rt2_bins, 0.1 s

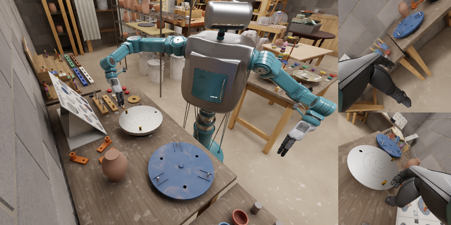R 462 -416 137, 0 1 -100, 60 80 0, 38, tips 15 21 124, 24 73 125, 6 74 125. L 319 460 113, 0 0 -100, -92 39 0, 96, tips 15 12 123, 21 -106 124, 4 -106 125. Base. Camera 1059 223 706, -70 -37 -61, -48 87 3

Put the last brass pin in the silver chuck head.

0 121 111 122 129 129 142 155 128 128 128 128 128 128 128 128 128 128 128 128 128 128 128 0 128 128 128 128 128 128 128 128 128 128 128 128
